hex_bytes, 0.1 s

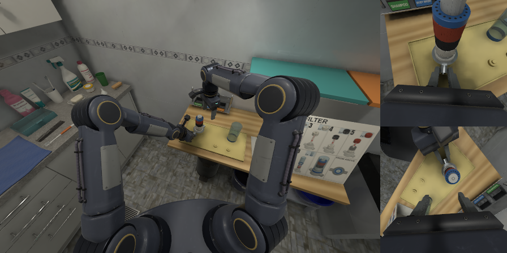R 100 493 515, 7 100 4, -42 -1 91, 72. L 17 653 492, 49 73 47, 69 0 -72, 21. Base. Camera 680, 0 76 65, 100 0 0

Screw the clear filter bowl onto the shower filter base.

77A74E8237C37D459257C800800800800800800FFF800800800
